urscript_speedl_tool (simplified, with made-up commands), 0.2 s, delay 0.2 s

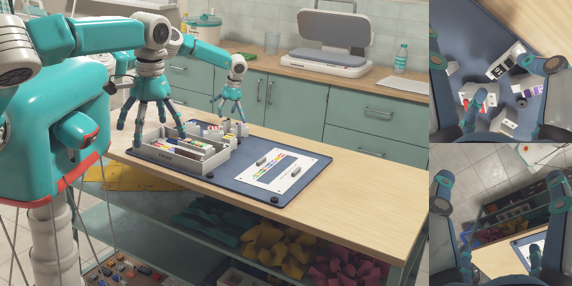R -125 389 938, 0 100 0, 25 0 97, 126, tips 0 -73 123, 72 0 123, 0 72 123, -72 0 123. L 74 657 1793, -15 98 14, 68 0 73, 57, tips 0 35 123, 92 0 112, 0 -35 123, -94 0 110. Base. Camera 756, 1 40 91, 100 -4 0

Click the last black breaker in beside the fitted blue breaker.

right: speedl(in_tool([0.000, 0.000, 0.000, 0.00, 0.00, 0.00]), a=5)
right: rq_move(0)
right: set_thumb([0.000, 0.000, 0.000])
right: set_index([0.000, 0.000, 0.000])
right: set_middle([0.000, 0.000, 0.000])
right: set_ring([0.000, 0.000, 0.000])
left: speedl(in_tool([-0.016, 0.001, 0.079, -0.01, 0.04, 0.03]), a=5)
left: rq_move(167)
left: set_thumb([0.000, -0.019, -0.003])
left: set_index([0.000, 0.000, 0.000])
left: set_middle([0.000, 0.025, -0.005])
left: set_ring([0.006, 0.000, 0.006])
set_base([0.000, 0.000, 0.00])
